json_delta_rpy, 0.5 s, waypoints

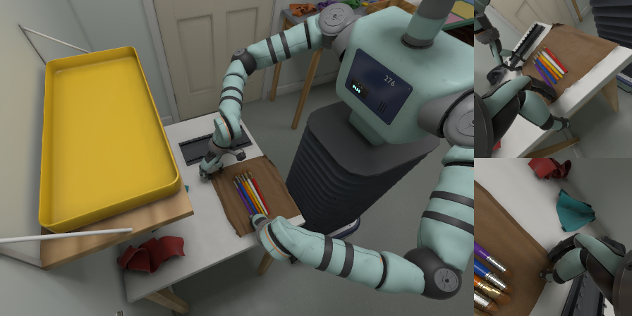R 544 -91 17, -24 0 -97, 97 0 -24, 24, tips 13 21 105, 18 58 105, 3 57 105. L 495 159 20, 0 14 -99, -1 99 14, 50, tips 12 -8 105, 18 -70 106, 4 -70 106. Base. Camera 673 336 709, -26 -53 -80, -91 40 3

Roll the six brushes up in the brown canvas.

{"right": {"position": {"x": -0.5, "y": -0.3, "z": -1.5}, "rotation": {"roll": 0.0, "pitch": 0.2, "yaw": 0.0}, "grip": 0.32, "thumb": {"thumb_x": 0.1, "thumb_y": 0.8, "thumb_z": -0.9}, "index": {"index_x": 0.2, "index_y": 2.7, "index_z": 0.6}, "middle": {"middle_x": 0.0, "middle_y": 0.1, "middle_z": 0.0}}, "left": {"position": {"x": 0.2, "y": -15.5, "z": -0.3}, "thumb": {"thumb_x": 0.1, "thumb_y": 0.3, "thumb_z": 0.0}, "index": {"index_x": 0.0, "index_y": -0.2, "index_z": 0.0}, "middle": {"middle_x": 0.0, "middle_y": 0.3, "middle_z": 0.0}}}
